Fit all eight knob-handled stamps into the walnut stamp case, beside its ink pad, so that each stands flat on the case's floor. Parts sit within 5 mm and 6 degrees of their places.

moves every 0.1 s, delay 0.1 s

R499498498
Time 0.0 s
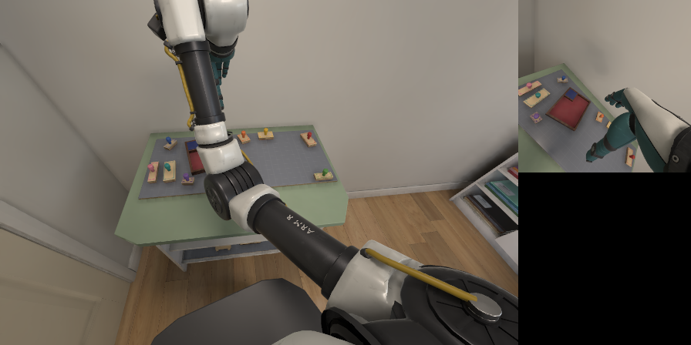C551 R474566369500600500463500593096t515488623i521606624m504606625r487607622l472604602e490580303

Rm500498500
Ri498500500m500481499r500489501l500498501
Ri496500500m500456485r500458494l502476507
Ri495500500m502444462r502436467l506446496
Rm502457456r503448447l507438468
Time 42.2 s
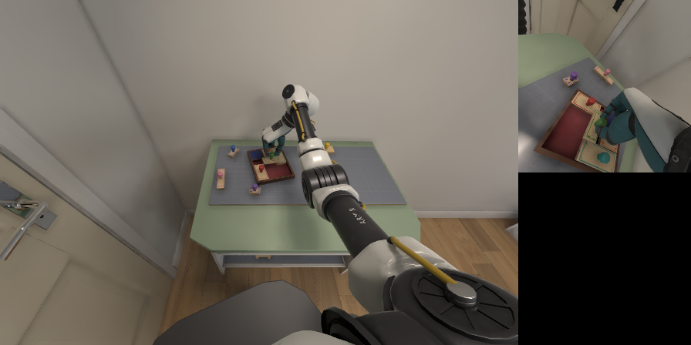C550 R512633388499600500402499478006t515531625i516559626m507545563r489542557l478542552e538591318

R479503506
R487503503
R494501501
hold
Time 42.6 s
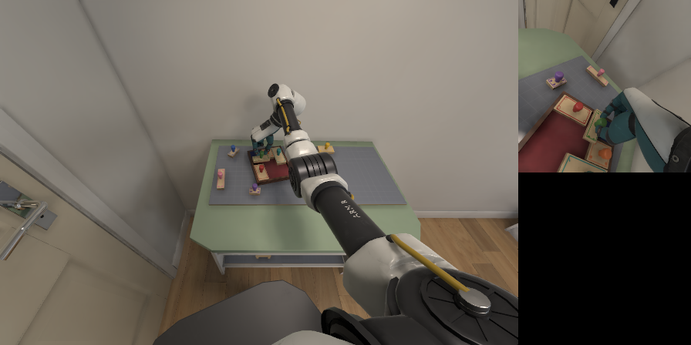C550 R506635390499600500402499478006t515531625i516559626m507545563r489542557l478542552e533586320

hold
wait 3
R501498498
R502498498
hold
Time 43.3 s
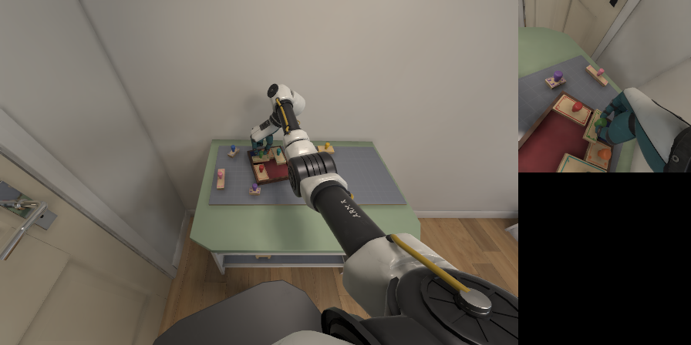C550 R506635390499600500402499479006t515531625i516559626m507545563r489542557l478542552e533586320

hold
hold
R500498498500499499500
R500499497501498498500
R499499497502498498500t500509497r500501500
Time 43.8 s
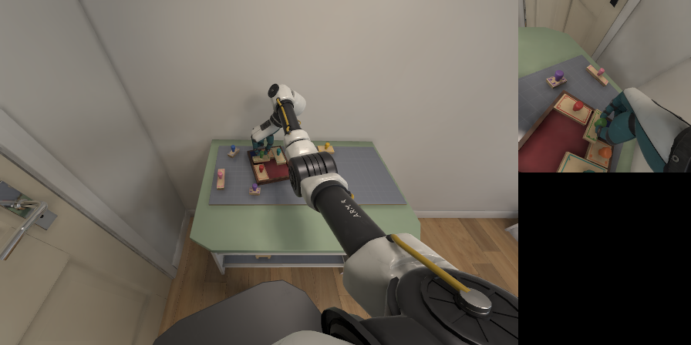C550 R507635390500600500403500478006t515531625i516559626m507545563r489542557l478542552e532586320

R499500497
R500501498
R500502498
R500501498
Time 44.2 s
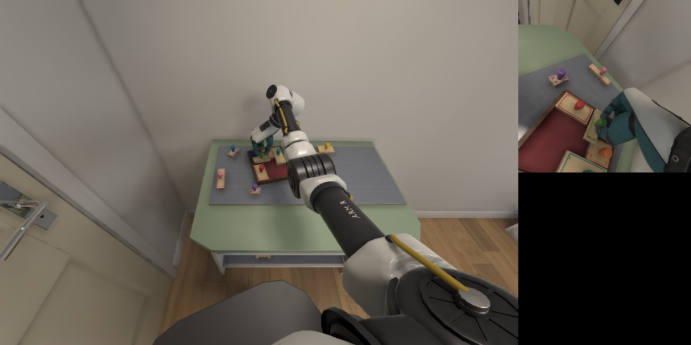C550 R507636390501600502403502476006t515531624i516559626m507545563r490543557l478542552e532587319

R499501498
R499502498
R499502498
R499502498
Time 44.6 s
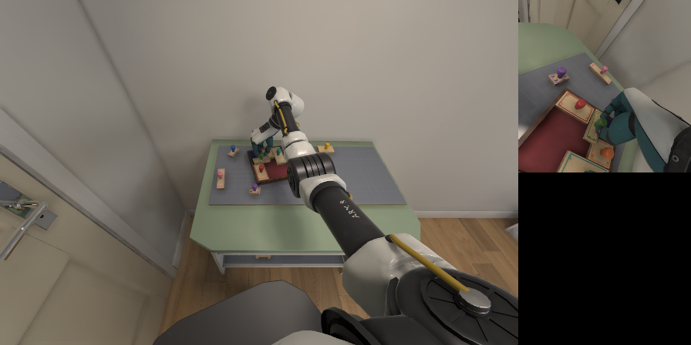C550 R507638390501600502403502476006t515531624i516559626m507545563r490543557l478542552e532586319

R498502498
R498502498
R499501498
R499501498
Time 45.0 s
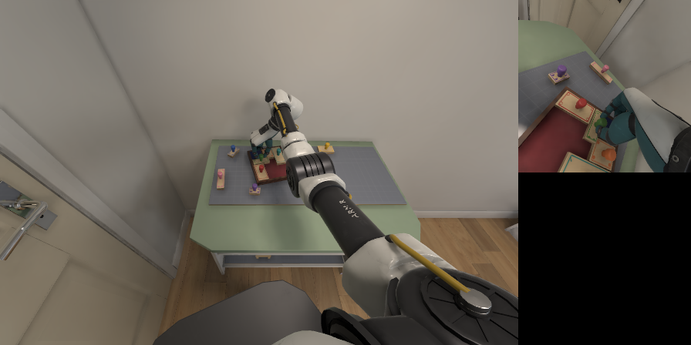C550 R506640390501600502403502476006t515531624i516559626m507545563r490543557l478542552e531586320

hold
R500499498
R500498498
hold
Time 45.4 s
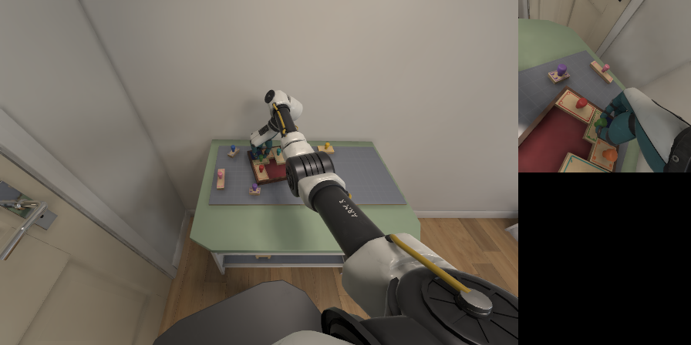C550 R506641390501600502403502476006t515531624i516559626m507545563r490543557l478542552e531586320

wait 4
Rt500507499i501494499
R500497498t500502500i500498500
R500496498t500499500i500501500
R499495498t500496499i500503499
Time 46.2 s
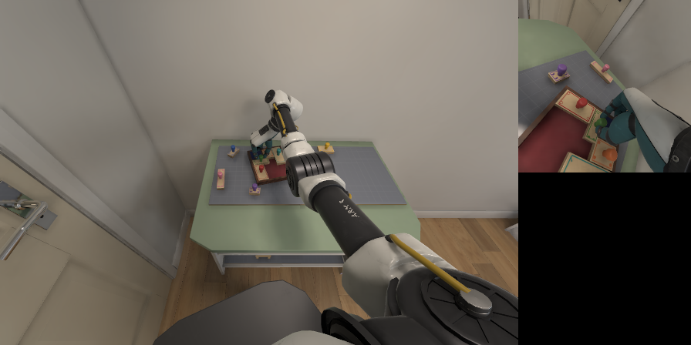C550 R506640390501600502403502476007t515530625i515560626m507545563r490543557l478542552e531586320

R499492497t500495499i499506499m500500501
R499487497t500490499i499512499m500501503r500498503l500499501
R499476497t500493500i499510500m500499506r500499503l501497503
R496466496t500497500i500506500m500499504r500498507l500499503
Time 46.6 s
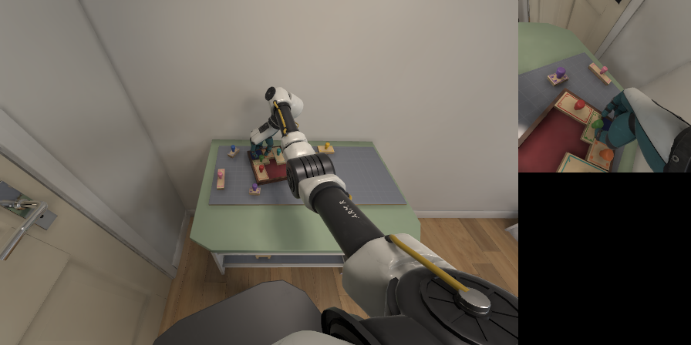C550 R506635390501600502403502476021t515522624i515570625m507545566r490541559l478541553e532587319

R486460490m499498507l501499506
R472461483r500499505
R458474475i500499500m500500505l501499504
R448490470499499500500t500501501i500499500r500500502
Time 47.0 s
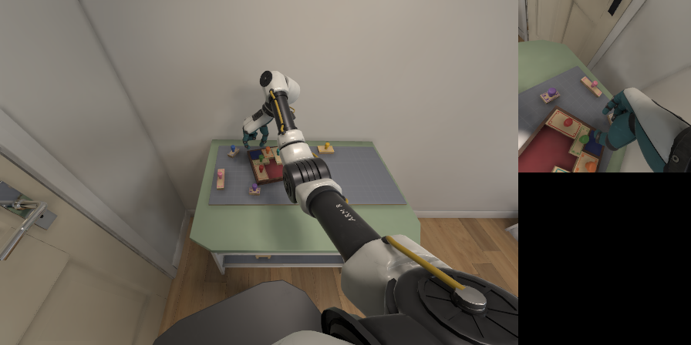C550 R495620384501600502403502477021t515522624i515572625m506543573r490540565l479539559e527591316

R445501468499498500500
R447506470499498501500
R456514474499498501500
R466520480499498501500
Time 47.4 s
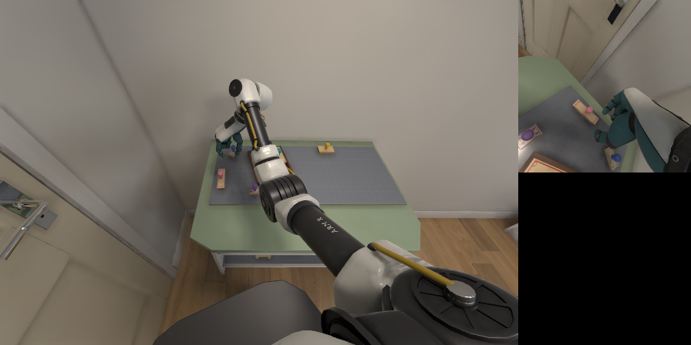C550 R473624372501600501404501474020t515523625i515571625m507544574r490540566l479539559e514598308

R478524486
R487524492
R494519496
R498511498
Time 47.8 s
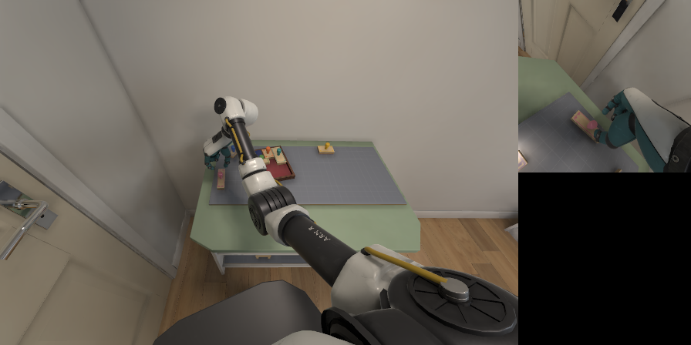C550 R467634368500600500404500473020t515523625i515571625m507544574r490540566l479539559e510601304

R500505498
hold
hold
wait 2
R499498500
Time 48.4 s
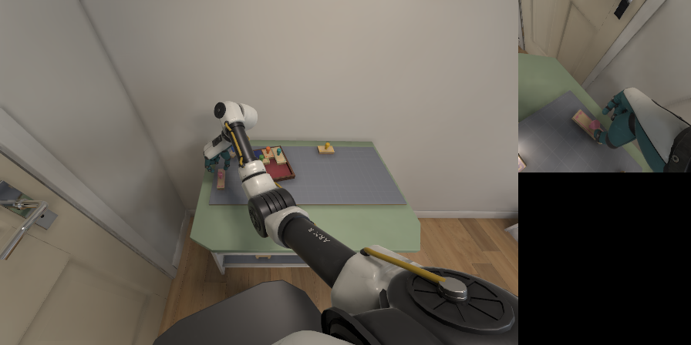C550 R467636368500600500404500473020t515523625i515571625m507544574r490540566l479539559e510602304

hold
hold
R500499499
hold
hold
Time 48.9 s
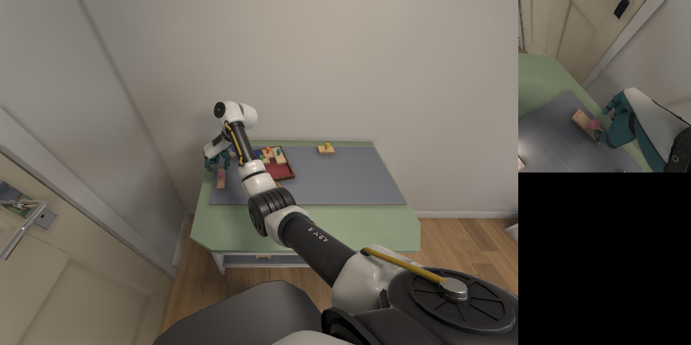C550 R467636369500600500404500473020t515523625i515571625m507544574r490540566l479539559e510601304

R500502498t500506500i500496500
R500506498
R500510499t500506500i500495500
R500512499t500506500i500495500
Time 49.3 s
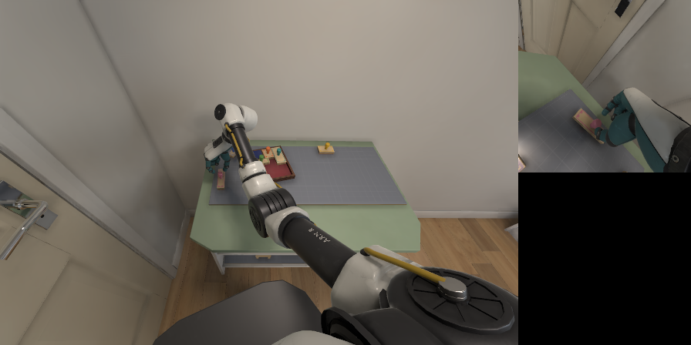C550 R467639369500600500404500473013t515528625i515568625m507544574r490540566l479539559e511602304

R500510499t500505500i500495500
R500505498t500505500i500495500
R499501499t500506500i500495500
Rt500501500i500499500
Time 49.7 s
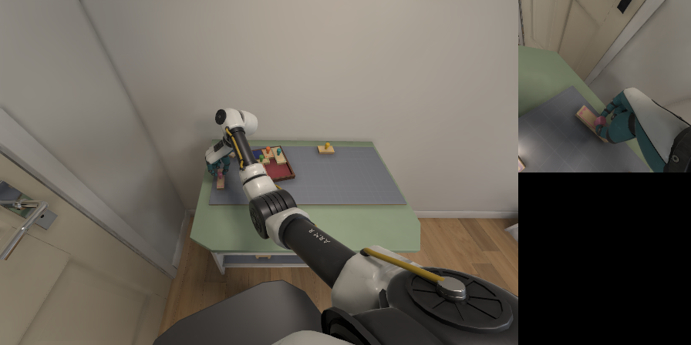C550 R467642369500600500404500473006t515533625i515563626m507544574r490540566l479539559e511603303

Rt501505498i501496499m500500499r500500499
Rt501509496i501492497m500500497r500500497l501500497
Rt501509497
Rt500509498i501492498m500500497r500500497
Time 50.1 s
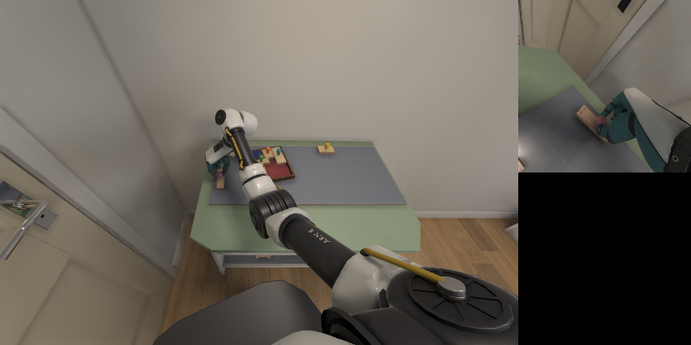C550 R467642369500600500404500473005t515534624i515562625m507544572r490540564l479539557e511602303

R500495498m500500497r500500497l501500497
R501489498m500500497
R503481499500502500500i501491498m500500497r500500497
R508473500500507500500t501509497m500500497r500500497l500501498
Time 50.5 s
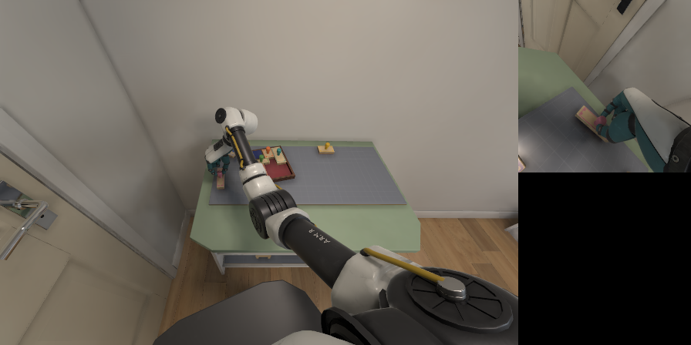C550 R467638369500600500403500474004t514534625i515562626m507544568r490540561l479539555e511603303

R516471500500513500500
R523473500500519500500m500500497r500501498l500501498
R529478501500523500500
R534484502500525500500
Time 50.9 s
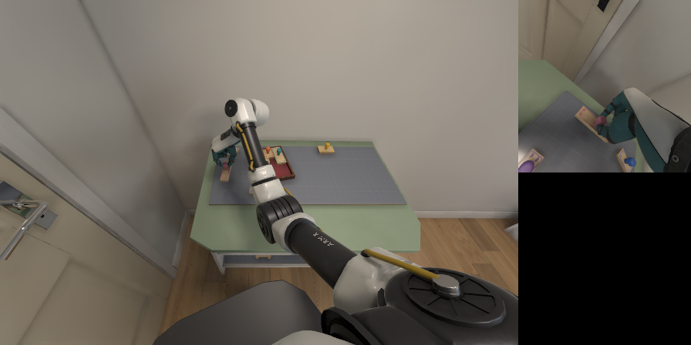C550 R477627369500600500400500500004t515534624i515562626m507544565r490540558l479540552e518608301

R537489503500525500500m500501498r500501499l500501499
R537492503500525500500
R538494503500526500500
R538497502500525500500t501508498r499501499
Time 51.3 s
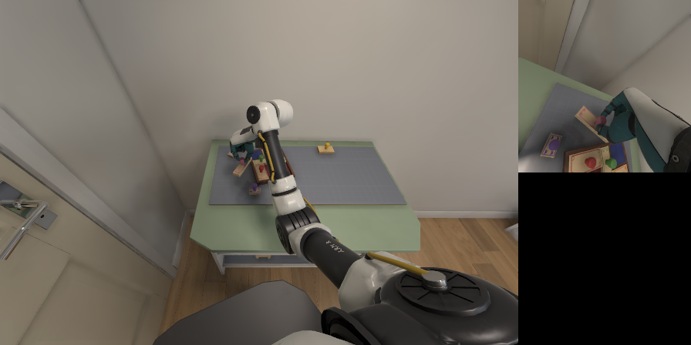C550 R493624371500600501407499538005t515534624i515562626m507545563r490541557l478541552e531616297

R538498502500525499500
R538498503500525499500
R538498503500525500500
R538499502500525500500
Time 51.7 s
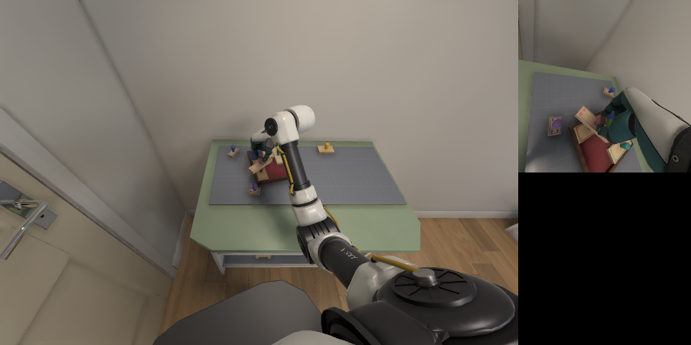C550 R510624372500600501428499569005t515534624i515562626m507545563r490542557l478541551e544620293

R534502502500523500500
R529507502500521500500
R522514501500516500500
R515520500500511499500
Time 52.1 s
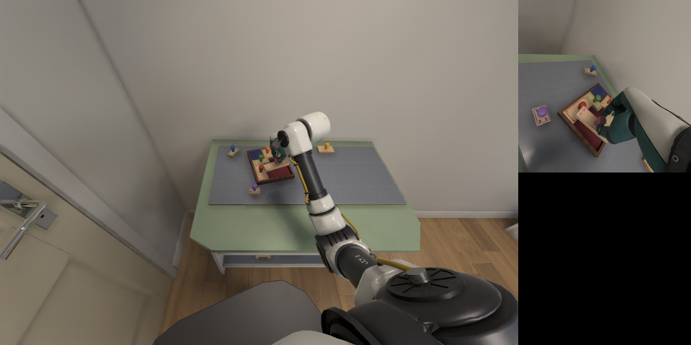C550 R523628374499600500452499588005t515534624i515562626m507545563r490542557l478541551e554622288

R508520499500506499500
R503515499
R500508499
R499502499
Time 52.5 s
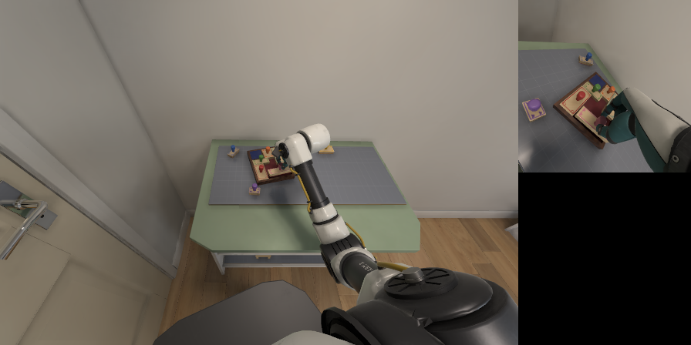C550 R525635374500600500457500590005t515534624i515562626m507545563r490542557l478541551e555624285

hold
hold
R499499499501501500500
R499499499502502501500
R500499498502502501500
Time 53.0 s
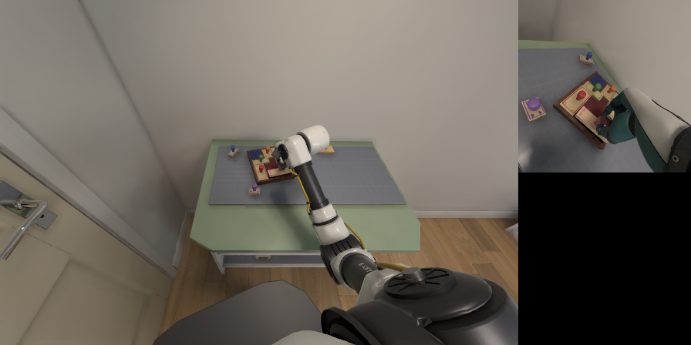C550 R525635374500600501458499591005t515534625i515562626m507545563r490542557l478541551e555624284

R500499498502501501500
R499498499502501500500
R499498499501501500500
hold
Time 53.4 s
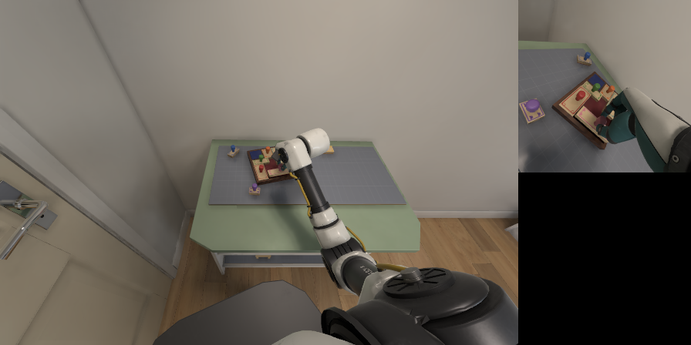C550 R525636374499600504460496591005t515534624i515562626m507545563r490542557l478541551e555625282

hold
hold
R500499499
R500501499501500500500
R499502499
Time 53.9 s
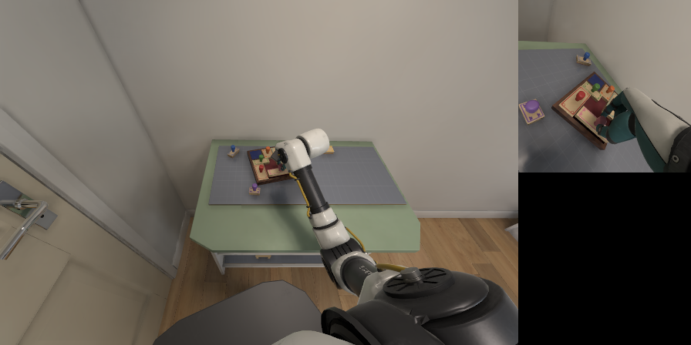C550 R525636374499600504460496592005t515534624i515562626m507545563r490542557l478541551e556625282

R499502498501501500500
R499502498
R500502498
R500502498t502509498i501491497r500501499
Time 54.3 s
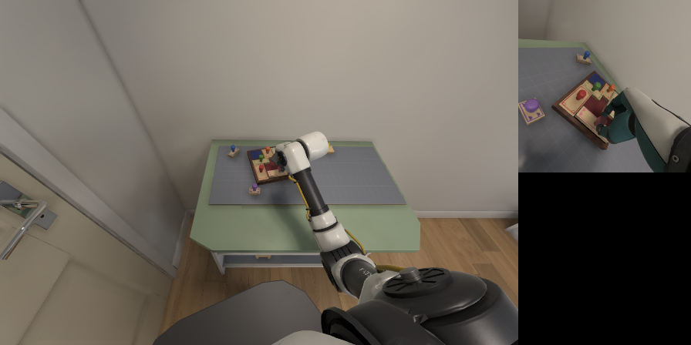C550 R525638374499600505461495592005t515534625i515562626m507545563r490542557l478541551e555626281

R500502498
R500503498
R500503498
hold
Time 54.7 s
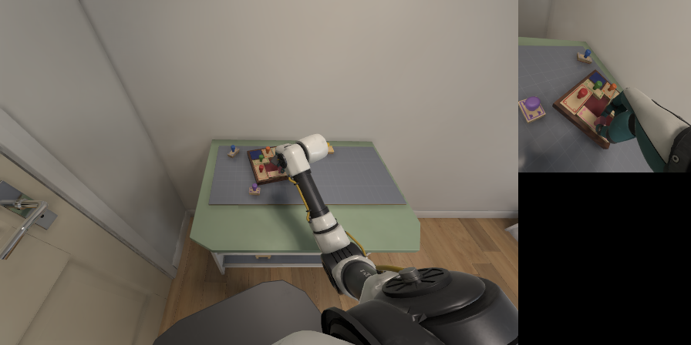C550 R525640373499600505461495592005t515533625i515562625m507545563r490543556l478541551e556626280

R499500499
R499500499
hold
hold
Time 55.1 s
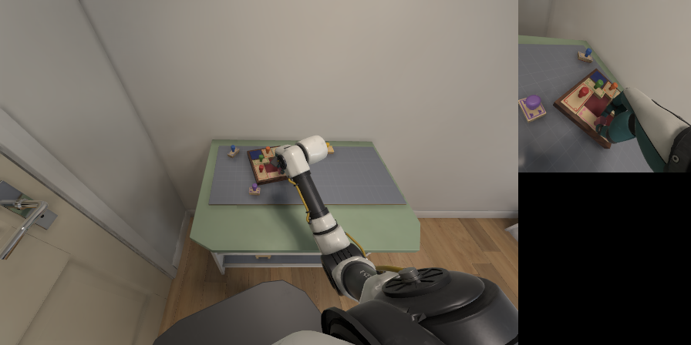C550 R525640373499600505461495592005t515533625i515562625m507545563r490543556l478541551e555626279

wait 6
R500498499t501506498i501494498
R500497499t500502499i500498499
R500496499t500499500i500501500
R499495499t500497500i500503500
R499492499t500495500i500505500
R497487500t500488500i500510500m500498503r500499502l500499502
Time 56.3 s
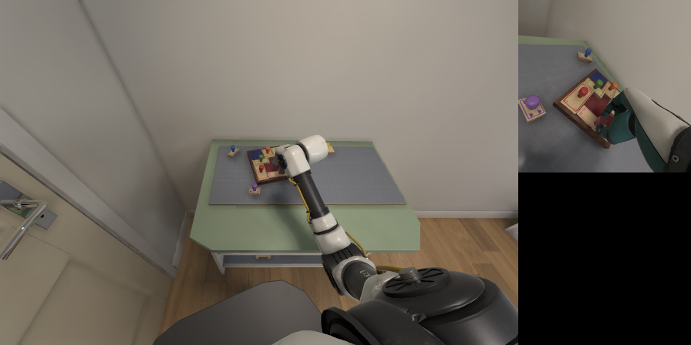C550 R525640373499600505461495592009t515531625i515564625m507545563r490543556l478541551e556626280

R492478503500499500500t500491500i500508500m500499503r500498506l500498505
R485472509t500495500i500504500m499498508r500499504l500499504
R471478519499499500500m499499507
R457487527498499499500i500499500m499500506r500500502l501500502
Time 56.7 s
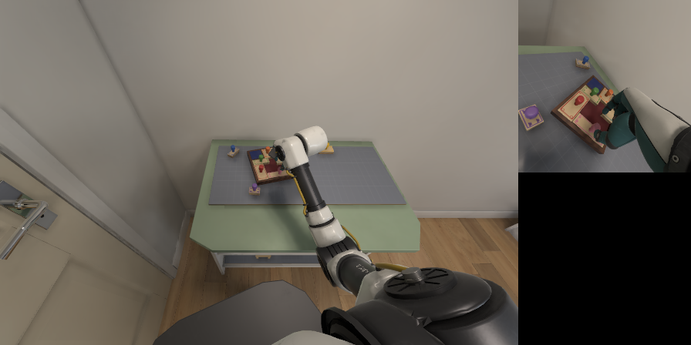C550 R521631377499600505460495591021t515522625i515572625m506543569r490541561l478540555e546623288

R449494532498499499500m500500502
R447497534499498499500m500501502
R448499534r500500502l500500502
R451500532500499500500r500500502
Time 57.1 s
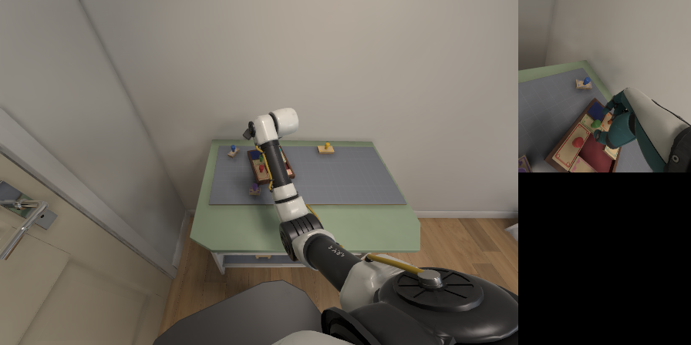C550 R500629391500600501458499591020t515522625i515572625m506543573r490541563l479539557e522612299

R455502529500499500500m500500501r500500502l500500502
R461504525500499500500r500500502
R469507520
R478509515500500500500r500499501
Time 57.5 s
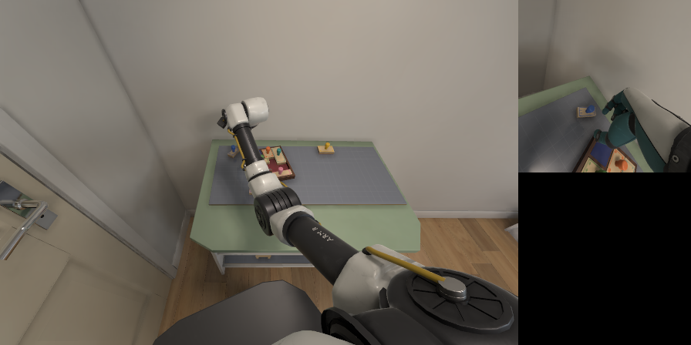C550 R481631403500600500456500590020t515522625i515572625m506543574r490541565l478539559e511597307

R487510509
R494508503
R498505500
hold
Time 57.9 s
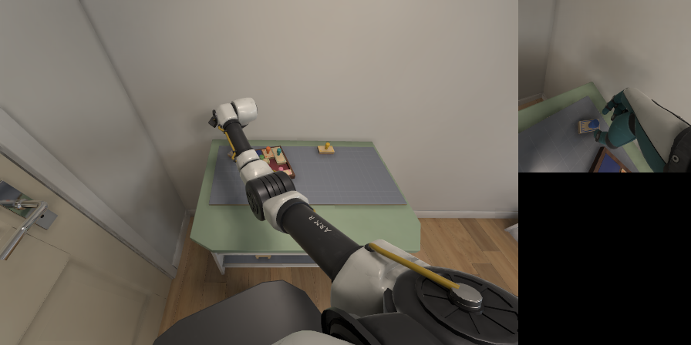C550 R476635407500600499456501590020t515522625i515572625m506543574r490540566l478539559e509593309

hold
R500502498t500506500i499495500
R500507498
R500511498t500506500i500495500
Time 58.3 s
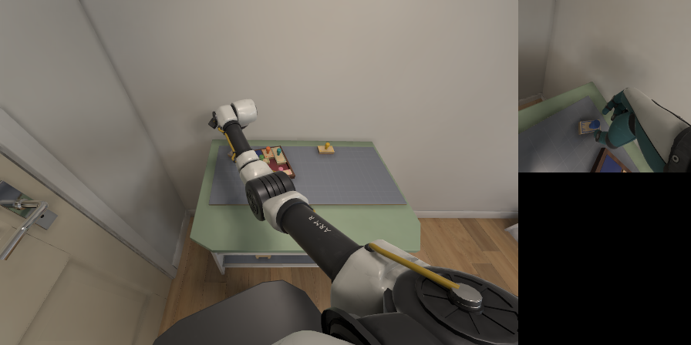C550 R476637407500600500456500590017t515525625i515570626m506543574r490540566l478539559e509593309

R500512499501500500500t500506500i500494500
R500509499t500505500i500494500
R500505498t500506500i500494500
R500501498t500506500i501494500
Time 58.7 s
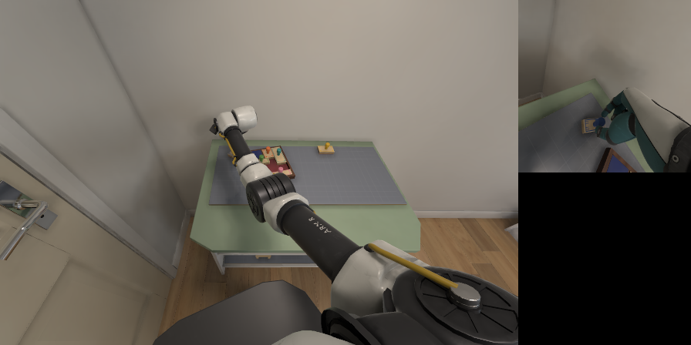C550 R476642407500600500456500590007t515532625i515563626m506543574r490540566l478539559e509594309

Rt500502499i500497499
Rt501506498i501494498m500500499r500500499l501500499
Rt501509497i501491497m500500497r500500497l501500497
R499497499
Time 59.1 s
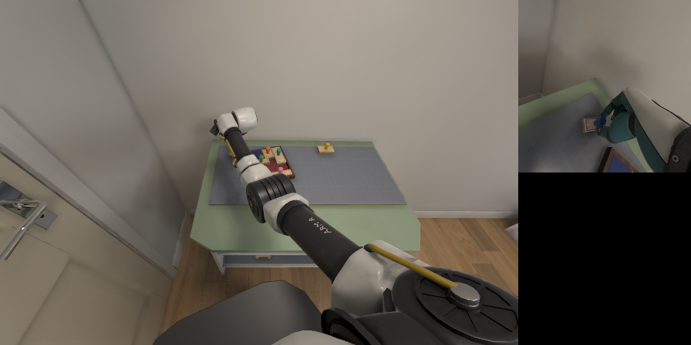C550 R476642407500600500456500590005t515532625i515562626m506544574r490540566l479539559e509594309

R500492498t501509497m500500497r500500497
R500484498m500500497r500500497l500500498
R503473496500496500500m500500497l501500498
R508464493500492500500m500500497r500500497l501501498
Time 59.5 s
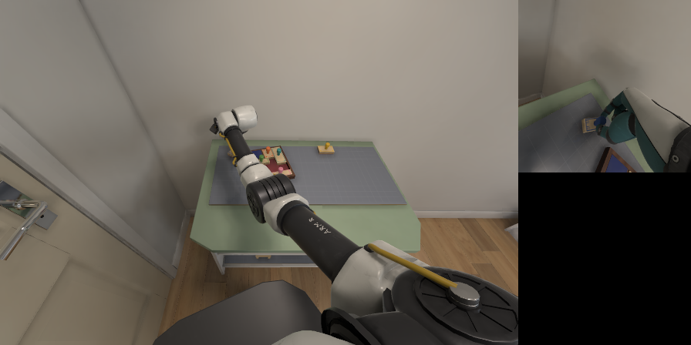C550 R477638407500600500455500590005t515533624i515561626m506544570r490540562l479539556e510594309

R520461486500486500500m500500497r500500497l500501498
R530463480500481500500
R542471473500478500500m500500497r500501498l500500498
R550483467500477500500
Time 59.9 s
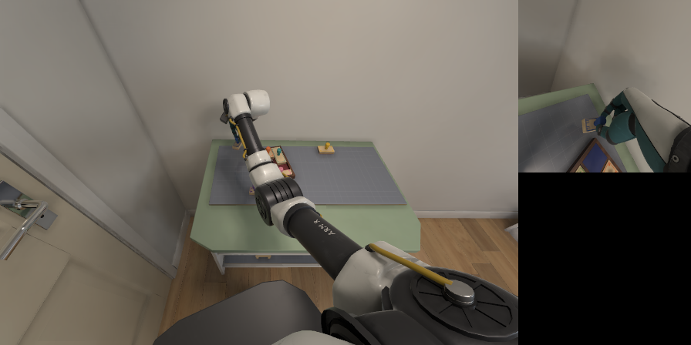C550 R486623401500600501437499577005t515533624i515561626m506544567r490540559l478540553e520601308

R554492464500476500500
R553497464499476500500m500501498r500501499l500501499
R544508470499478500500
R531519479499481501500
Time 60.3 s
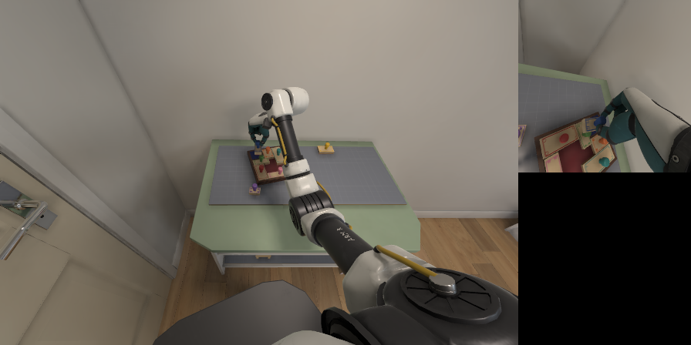C550 R508621386500600502414499551005t515533624i515561626m506545564r490541558l478541552e544609305

R517526488499486501500r499501499
R505527495499492500500
R500523498499496500500
R499515499
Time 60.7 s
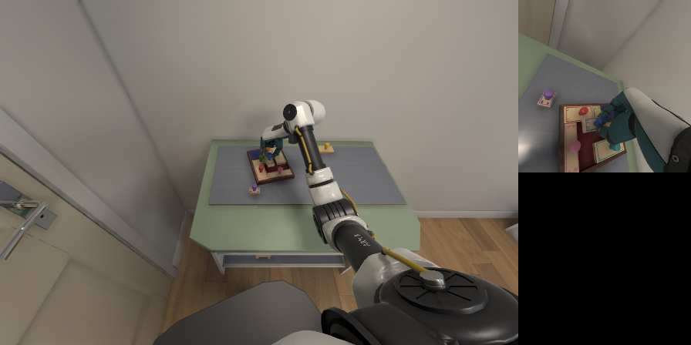C550 R514632382499600501406499535005t515533624i515561626m507545563r490542557l478541552e550611302

R500507499
hold
hold
hold
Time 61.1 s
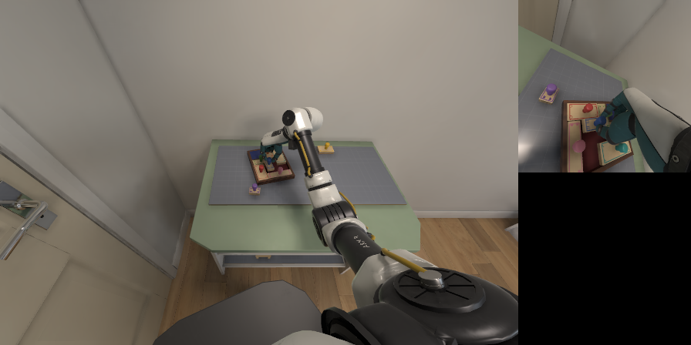C550 R514635382499600500406498534005t515533624i515561626m507545563r490542557l478541552e550612302

R499499499
R500500499501501501500
hold
R500499499501501501500
hold
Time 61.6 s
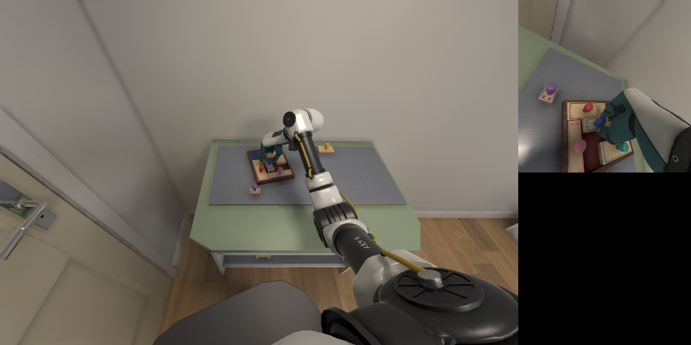C550 R515636382498600501406497535005t515533624i515561626m507545563r490542557l478541552e551612301

hold
hold
R499499499
R499501499
R499502499500500501500
